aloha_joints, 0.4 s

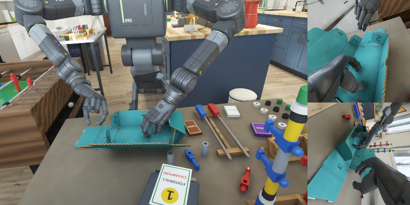R joints 91 33 -131 92 -33 -10 77, 543 -91 85, 64 2 -77, 3 100 6, 26, tips 15 26 124, 24 67 125, 6 67 125, -10 40 66, -21 39 59. L joints 78 35 -116 80 101 -17 -6, 502 114 18, -11 -14 -98, -72 69 -2, 38, tips 15 -20 124, 24 -74 125, 6 -73 125, -10 -40 66, -21 -39 59. Torso joints 330. Base. Camera 1056 201 450, -87 -12 -48, -11 99 -5
[1.360, 0.619, -2.027, 1.400, 1.765, -0.294, -0.106, 0.40, 0.015, -0.020, 0.124, 0.024, -0.074, 0.125, 0.006, -0.073, 0.125, -0.010, -0.040, 0.066, -0.021, -0.039, 0.059, 1.589, 0.574, -2.292, 1.612, -0.581, -0.179, 1.341, 0.27, 0.015, 0.026, 0.124, 0.024, 0.067, 0.125, 0.006, 0.067, 0.125, -0.010, 0.040, 0.066, -0.021, 0.039, 0.059, 0.330, 0.000, 0.000, 0.000]

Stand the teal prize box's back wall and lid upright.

[1.337, 0.610, -2.018, 1.377, 1.783, -0.307, -0.131, 0.53, 0.015, -0.018, 0.124, 0.024, -0.073, 0.125, 0.006, -0.094, 0.129, -0.010, -0.041, 0.066, -0.021, -0.039, 0.059, 1.584, 0.561, -2.299, 1.671, -0.651, -0.331, 1.238, 0.27, 0.015, 0.027, 0.124, 0.024, 0.066, 0.125, 0.006, 0.067, 0.125, -0.010, 0.040, 0.066, -0.021, 0.039, 0.060, 0.330, 0.000, 0.000, 0.000]
